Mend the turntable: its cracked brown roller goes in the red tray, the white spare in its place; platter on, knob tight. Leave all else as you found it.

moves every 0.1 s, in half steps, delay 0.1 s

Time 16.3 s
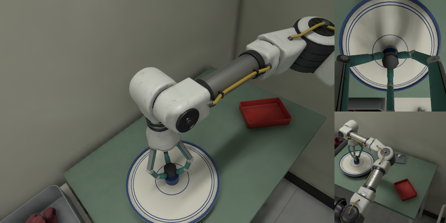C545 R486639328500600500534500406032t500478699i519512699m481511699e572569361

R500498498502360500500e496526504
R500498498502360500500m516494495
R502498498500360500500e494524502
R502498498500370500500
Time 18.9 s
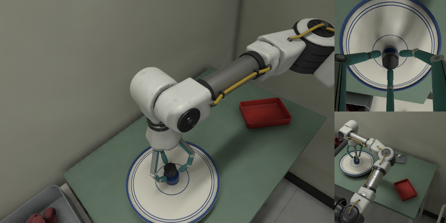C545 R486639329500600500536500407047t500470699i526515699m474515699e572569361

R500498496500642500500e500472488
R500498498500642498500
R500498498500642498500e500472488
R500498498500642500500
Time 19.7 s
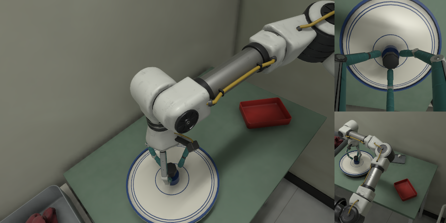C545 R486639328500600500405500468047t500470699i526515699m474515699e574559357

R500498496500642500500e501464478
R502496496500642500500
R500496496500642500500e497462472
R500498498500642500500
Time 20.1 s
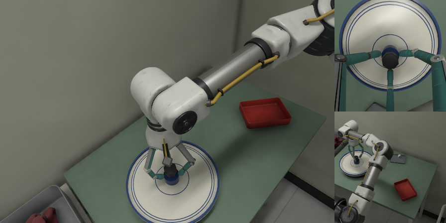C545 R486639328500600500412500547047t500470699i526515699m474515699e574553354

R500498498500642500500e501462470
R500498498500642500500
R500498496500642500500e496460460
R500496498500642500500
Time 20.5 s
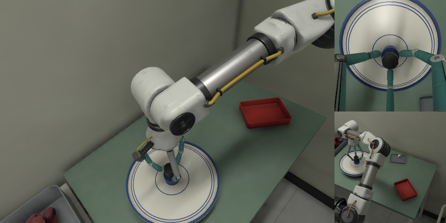C545 R486639328500600500473500596047t500470699i526515699m474515699e574546349

R500496498500638500500e494460454
R500498496500628500500
R500498496500612500500t500502500i498499500m502499500
R502498496500574500500t500504500i496498500m504498500
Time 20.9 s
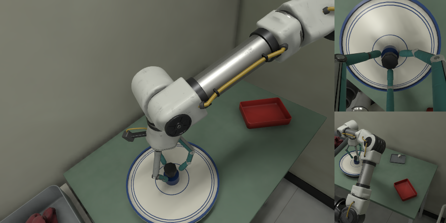C545 R486638328500600500549500587047t500470699i526515699m474515699e574539342

R500498498500536500500
R502498498500508500500t500504500i496498500m504498500
R500498498502490500500t500504500i496498500m504498500
R500498498502460500500t500504500i496498500m504498500e496514512
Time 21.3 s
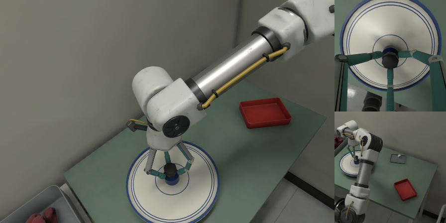C545 R486639328500600500574501567038t500474699i522513699m478513699e574537339

R500498498500430500500t500504500i496498500m500499500
R502500498500398500500t500502500i497497499m505498499e497534536
R502498498500378500500t500507498i491493497m511495497
R502498498500366500500t500508497i490492496m513494496e500542542
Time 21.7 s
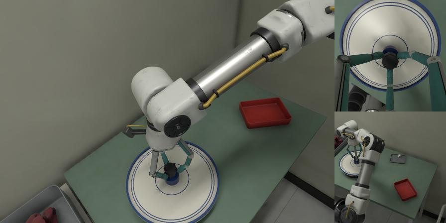C545 R486638328500600500548500587035t500477700i519513700m478512700e574540342

R500498498500362500500m511495496
R500498498500360500500
R500498498500358500500e497546534
R502498498500358500500
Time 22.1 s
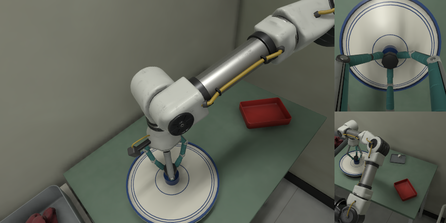C545 R486638328500600500474500596033t500477699i519512699m480511699e574547349

R502498498500358502500
R502498498500360502500e497540526
R502498498500360500500
R500498498502358500500
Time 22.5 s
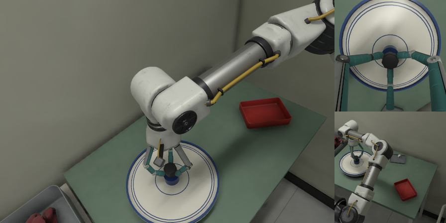C545 R486638328500600499412500548033t500477699i520512699m481511699e574553355

R500498498502358500500t500509498i487491496m512494497e493538516
R500498498500358500500t500507499i490492497m510495498
R500498498500360500500
R500498498500360500500e494534512
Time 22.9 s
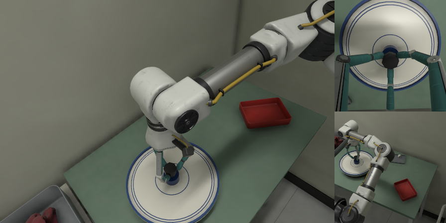C545 R486638328500600500405500469033t500477699i520512699m481512699e574559358

R500498498500360500500t500507498
R502498498502358500500t500508498i489492496m510494497
R502498498500358500500t500509497i487491495m512493495e494530508
R500498498500358500500t500507498i489492496m510494496
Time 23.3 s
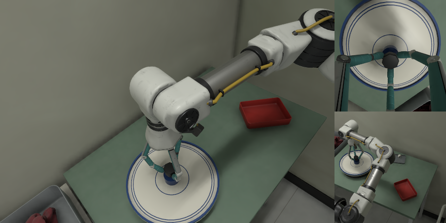C545 R486638328500600500455500410033t500478699i520512699m481512699e573565360

R500498498500358500500i489491496m511494496
R500498498500358502500e494528506
R500498498500358502500
R500498498500360502500i491491497m511494497
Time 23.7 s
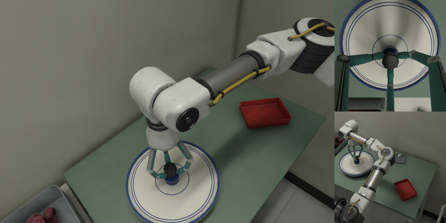C545 R486638328500600500534499406033t500478699i519512699m480512699e572570361

R500498496502360500500e494524502
R500498498502360500500
R500498498502360500500e494518500
R500498498500370500500t500508498i489491496m513494496
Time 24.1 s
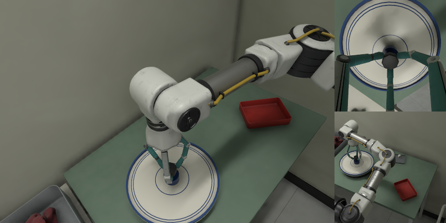C545 R486638328500600500591500459033t500478699i519512699m480512699e572573362

R502498498500388500500
R500498498500424500500t500509498i489490496m514494496
Rt500510497i488490495m516493495
hold
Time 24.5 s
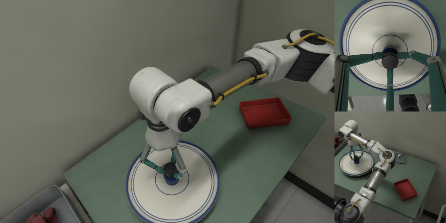C545 R486638328500600500597500523032t500477699i519512699m480511699e571576362

Rt500511497i487489495
Rm516493495
hold
R502498498500498500500t500505499i493495498m508496498
R502498498500496500500t500499500i499500500m500499500
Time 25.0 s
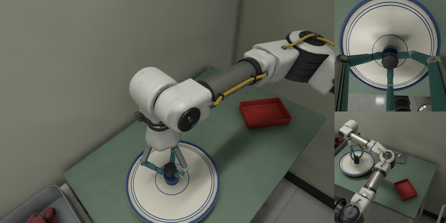C545 R486638328500600500596500529032t500477699i519511699m480511699e571577362

R500498498500498500500i501500500m499501500
R500498496500504500500t500499500i502501500m499501500
R500498496500524500500t500499500i502501500m499502500e500492498
R500498496500556500500t500498500i503501500m498502500
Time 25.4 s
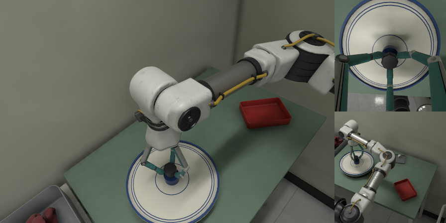C545 R486638329500600500595500530036t500475699i520512699m478512699e571577362

R500498498500590500500t500495500i505502500m496502500
R500498496500616500500e504484498
R500498496500634500500m498501500
R502498496502642500500m499501500
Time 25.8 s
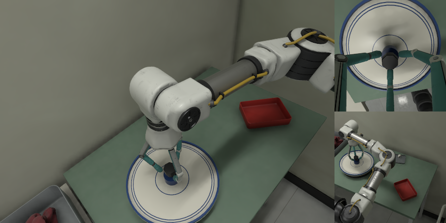C545 R486638328500600500599500488045t500471699i525514699m475514699e572575362

R502498496500644500500e502480496
R500498498500646500500i501500500
R500498498500646500500e504474494
R500498498500646498500
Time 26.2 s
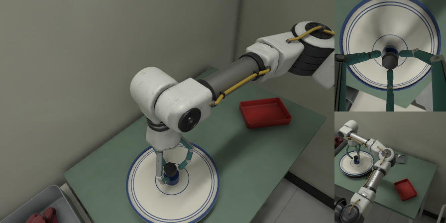C545 R486638328500600500560500420047t500470699i526515699m474515699e572571362

R500496498500640498500e502472490
R500498496500628500500
R500498496500598500500t500504500i496498500m504498500
hold
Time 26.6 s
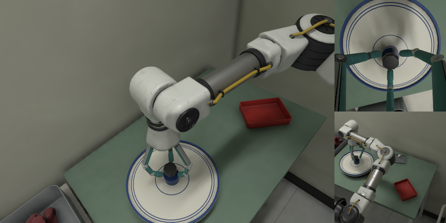C545 R486638329500600500484500401047t500470699i526515699m474515699e573566360

R500498498500520500500m504498500
R500498498500500500500t500503500i496498500m504498500
R500498498500476500500t500503500m504498500
R500498496500444500500t500504500i496498500m504497500e498510502
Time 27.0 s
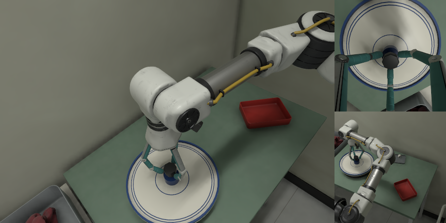C545 R486638328500600500462500408038t500475699i522513699m478513699e573565360

R500498498500410500500t500503501i501500500m499500500
R502498498500384500500t500501500i498498499m503499499
R502498498500368500500t500505498i492494497m510496497e494528506
R500498496500360500500t500509497i486491496m517493495
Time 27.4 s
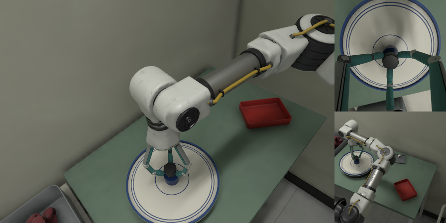C545 R486638329500600500503500400035t500477700i521513699m478511700e573568361

R500496496502358502500t500507498i490494497m514495496e496520504
R500496496502356502500m514495496
R502496496500356502500
R502496496500356500500t500507498i490495497m514495496e494522502
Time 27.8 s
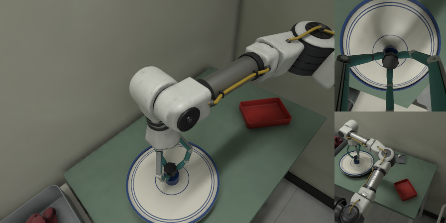C545 R486638328500600500573500432033t500478699i520511699m479511699e572572362

R502494498500362500500t500509498i488494497m516494496
R502494498500374500500t500509497i487494496m517494495
R502496498500404500500t500511497i485493496m518493495
R500496498500442500500m517492494
